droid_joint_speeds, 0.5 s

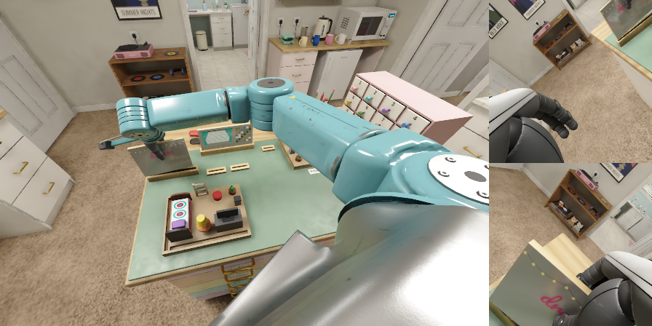R joints 89 23 -89 84 46 -86 89, 610 -133 129, 1 1 -100, 90 -43 0, 4, tips 15 36 124, 24 56 126, 7 56 125. L joints 115 85 -106 133 74 -58 33, 418 299 196, 0 -1 -100, -94 35 -1, 60, tips 15 -9 125, 24 -84 125, 7 -84 125. Torso joints 318. Base. Head -42 47. Camera 123 -54 533, 51 -46 -73, -67 -74 0

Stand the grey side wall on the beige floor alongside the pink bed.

[0.06, -0.02, -0.02, 0.16, 0.09, 0.26, -0.41, 1.00, 0.000, 0.000, 0.000, 0.000, 0.000, 0.000, 0.000, 0.000, 0.000, 0.00, 0.00, 0.00, 0.00, 0.00, 0.00, 0.00, 0.38, 0.000, 0.000, 0.000, 0.000, 0.000, 0.000, 0.000, 0.000, 0.000, 0.000, 0.000, 0.000, 0.000, 0.00, 0.00]
